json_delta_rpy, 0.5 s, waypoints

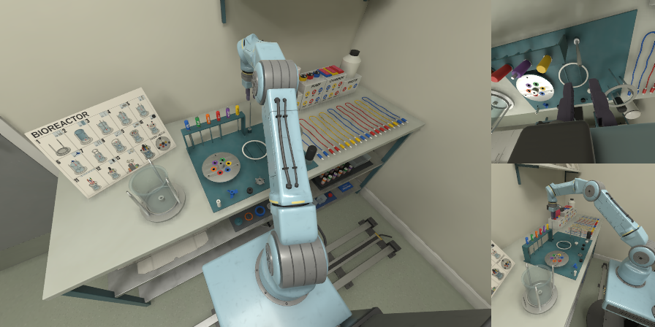R 690 -207 230, 1 0 -100, 0 -100 0, 22. Base. Camera 8 151 710, 56 -28 -78, -45 -90 0

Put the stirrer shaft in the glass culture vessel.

{"arm": {"position": {"x": 14.7, "y": -3.8, "z": -30.2}, "rotation": {"roll": -0.4, "pitch": 0.2, "yaw": -0.5}}, "base": {"forward": 0.0, "left": 0.1, "turn_left": 0.0}}
